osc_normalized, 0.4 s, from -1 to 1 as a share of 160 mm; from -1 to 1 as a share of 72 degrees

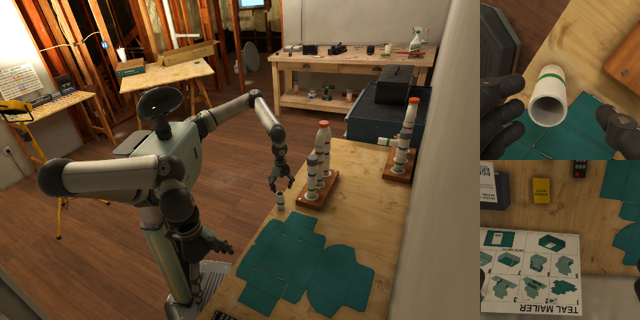R 405 -498 463, 16 -1 -99, 14 99 1, 126, tips 0 -75 145, 23 74 147, 0 74 147, -23 74 147. L 482 242 143, 0 1 -100, 97 22 0, 60, tips 0 39 145, 23 -37 146, 0 -38 147, -23 -38 146. Base. Camera 665 -900 1102, -27 79 -55, 96 24 -13

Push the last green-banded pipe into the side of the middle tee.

[0.000, -0.004, -0.001, 0.000, 0.000, 0.000, -1.00, 0.000, 0.000, 0.000, 0.000, 0.000, 0.000, 0.000, 0.000, 0.000, 0.000, 0.000, 0.000, -0.038, -0.106, -0.006, 0.002, 0.000, 0.000, 0.04, 0.000, 0.000, 0.000, 0.000, 0.000, 0.000, 0.000, 0.000, 0.000, 0.000, 0.000, 0.000, 0.000, 0.000, 0.000]
